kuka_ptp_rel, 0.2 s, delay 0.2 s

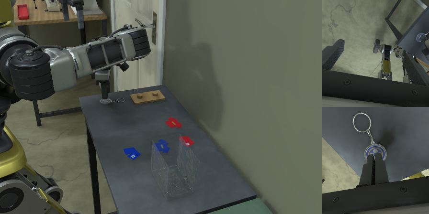R joints 91 -2 -111 81 -85 69 -59, 403 74 29, 0 0 -100, -62 -79 0, 3. L joints -30 130 36 104 123 -81 34, 413 299 262, 0 0 -100, 0 -100 0, 110. Torso joints 405. Base. Camera -170 -888 672, 57 63 -53, 76 -65 4

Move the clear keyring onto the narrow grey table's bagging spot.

R: PTP_REL {A1 0.01, A2 -0.01, A3 0.03, A4 -0.05, A5 0.01, A6 0.03, A7 -0.02}
R: GRIP(56.7)
